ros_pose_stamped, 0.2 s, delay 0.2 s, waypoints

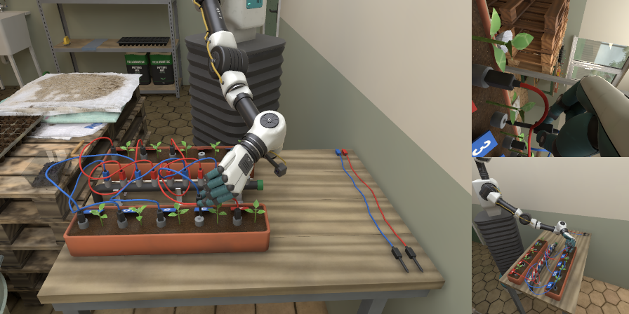R 492 -614 139, -54 -66 -53, 75 -66 7, 1, tips 16 35 124, 18 58 126, 7 45 62, -10 43 56, -22 42 51. Base. Camera 922 -945 586, -60 60 -53, 70 71 1
pose: {position: {x: 0.4921, y: -0.6144, z: 0.1386}, orientation: {x: 0.804, y: 0.342, z: -0.431, w: 0.227}}
gripper: {position: 0.0011}
thumb: {thumb_x: 0.0163, thumb_y: 0.0354, thumb_z: 0.1242}
index: {index_x: 0.0180, index_y: 0.0578, index_z: 0.1260}
middle: {middle_x: 0.0068, middle_y: 0.0451, middle_z: 0.0620}
ring: {ring_x: -0.0099, ring_y: 0.0434, ring_z: 0.0556}
little: {little_x: -0.0220, little_y: 0.0419, little_z: 0.0506}
base: {forward: 0.0000, left: 0.0000, turn_left: 0.000}

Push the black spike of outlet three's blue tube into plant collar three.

pose: {position: {x: 0.4920, y: -0.6144, z: 0.1484}, orientation: {x: 0.795, y: 0.344, z: -0.429, w: 0.256}}
gripper: {position: 0.0000}
thumb: {thumb_x: 0.0172, thumb_y: 0.0498, thumb_z: 0.1192}
index: {index_x: 0.0189, index_y: 0.0420, index_z: 0.1196}
middle: {middle_x: 0.0067, middle_y: 0.0452, middle_z: 0.0629}
ring: {ring_x: -0.0100, ring_y: 0.0436, ring_z: 0.0555}
little: {little_x: -0.0214, little_y: 0.0415, little_z: 0.0510}
base: {forward: 0.0001, left: 0.0000, turn_left: 0.001}
